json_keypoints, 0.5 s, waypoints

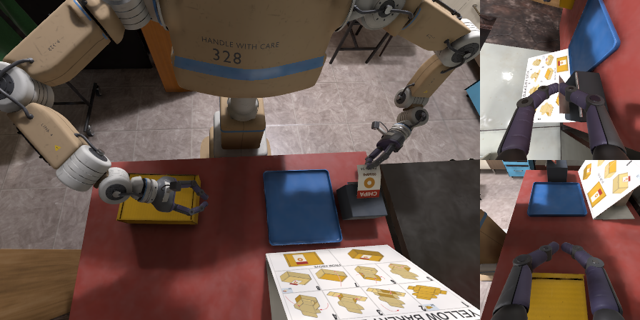R 397 -142 145, 5 79 -62, 100 -6 0, 2, tips 0 -10 146, 0 9 147. L 302 398 125, 66 -73 -17, -25 -1 -97, 0, tips 0 4 144, 0 -6 145. Base. Camera 536 -74 800, -37 6 -93, 5 100 5
{"right": {"points": [391.1, -236.5, 219.0, 386.0, -141.6, 144.9, 408.3, -143.0, 145.0], "thumb": [0.0, -9.5, 146.2], "index": [0.0, 9.5, 147.2]}, "left": {"points": [223.6, 485.9, 145.5, 300.0, 397.7, 115.7, 305.0, 397.8, 135.0], "thumb": [0.0, 4.0, 144.4], "index": [0.0, -6.5, 145.2]}, "base": [0.0, 0.0, 0.000]}

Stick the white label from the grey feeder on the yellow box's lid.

{"right": {"points": [391.0, -236.6, 219.0, 386.1, -141.5, 145.0, 408.1, -142.9, 145.0], "thumb": [0.0, -9.5, 146.3], "index": [0.0, 9.9, 147.0]}, "left": {"points": [217.6, 486.5, 167.4, 293.1, 397.6, 137.5, 298.2, 397.7, 157.2], "thumb": [0.0, -16.9, 130.7], "index": [0.0, 25.4, 123.8]}, "base": [0.0, -0.1, 0.000]}
